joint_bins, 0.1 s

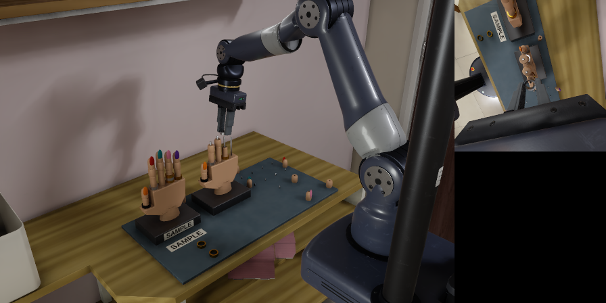R joints 1 40 69 10 71 -94, 580 30 243, 0 16 -99, 100 1 0, 23. Torso joints 550. Base. Camera -308 746 745, 69 -56 -45, -64 -77 -3

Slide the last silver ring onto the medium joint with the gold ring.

133 130 132 140 123 117 0 128 128 128 128
